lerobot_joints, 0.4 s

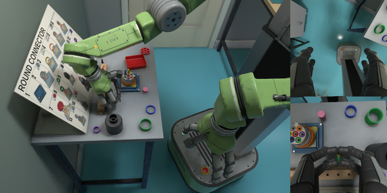R joints -1 44 1 36 141 131 64, 545 -157 30, -38 14 -91, 34 94 0, 0, tips 18 -8 130, 18 5 130, -18 9 131, -18 -9 131. L joints 1 -44 89 69 119 150 -152, 404 201 176, 0 0 -100, 0 -100 0, 126, tips 18 74 147, 18 -74 147, -18 -74 147, -18 74 147. Torso joints 750. Base. Camera 667 343 749, -26 -52 -81, -92 40 4
{"right_j1.pos": -0.6, "right_j2.pos": 44.4, "right_j3.pos": 0.8, "right_j4.pos": 36.2, "right_j5.pos": 141.1, "right_j6.pos": 130.5, "right_j7.pos": 63.6, "right_grip.pos": 0, "right_thumb_x.pos": 18.4, "right_thumb_y.pos": -7.7, "right_thumb_z.pos": 130.1, "right_index_x.pos": 18.4, "right_index_y.pos": 4.9, "right_index_z.pos": 130.3, "right_middle_x.pos": -18.4, "right_middle_y.pos": 8.8, "right_middle_z.pos": 131.4, "right_ring_x.pos": -18.4, "right_ring_y.pos": -8.7, "right_ring_z.pos": 131.0, "left_j1.pos": 0.7, "left_j2.pos": -44.0, "left_j3.pos": 88.6, "left_j4.pos": 68.9, "left_j5.pos": 118.5, "left_j6.pos": 149.6, "left_j7.pos": -152.1, "left_grip.pos": 100, "left_thumb_x.pos": 18.4, "left_thumb_y.pos": 74.0, "left_thumb_z.pos": 146.6, "left_index_x.pos": 18.4, "left_index_y.pos": -74.1, "left_index_z.pos": 146.5, "left_middle_x.pos": -18.4, "left_middle_y.pos": -74.1, "left_middle_z.pos": 146.5, "left_ring_x.pos": -18.4, "left_ring_y.pos": 74.1, "left_ring_z.pos": 146.5, "t1.pos": 749.6, "forward.pos": 0.0, "left.pos": 0.0, "turn_left.pos": 0.0}

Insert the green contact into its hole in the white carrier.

{"right_j1.pos": -0.5, "right_j2.pos": 41.1, "right_j3.pos": 5.4, "right_j4.pos": 38.8, "right_j5.pos": 136.2, "right_j6.pos": 137.9, "right_j7.pos": 59.1, "right_grip.pos": 0, "right_thumb_x.pos": 18.4, "right_thumb_y.pos": -6.5, "right_thumb_z.pos": 129.2, "right_index_x.pos": 18.4, "right_index_y.pos": 2.3, "right_index_z.pos": 128.7, "right_middle_x.pos": -18.4, "right_middle_y.pos": 4.2, "right_middle_z.pos": 128.8, "right_ring_x.pos": -18.4, "right_ring_y.pos": -4.0, "right_ring_z.pos": 128.4, "left_j1.pos": 0.7, "left_j2.pos": -44.0, "left_j3.pos": 88.6, "left_j4.pos": 68.9, "left_j5.pos": 118.5, "left_j6.pos": 149.6, "left_j7.pos": -152.1, "left_grip.pos": 100, "left_thumb_x.pos": 18.4, "left_thumb_y.pos": 74.0, "left_thumb_z.pos": 146.6, "left_index_x.pos": 18.4, "left_index_y.pos": -74.1, "left_index_z.pos": 146.5, "left_middle_x.pos": -18.4, "left_middle_y.pos": -74.1, "left_middle_z.pos": 146.5, "left_ring_x.pos": -18.4, "left_ring_y.pos": 74.1, "left_ring_z.pos": 146.5, "t1.pos": 749.6, "forward.pos": 0.2, "left.pos": 0.1, "turn_left.pos": 0.0}
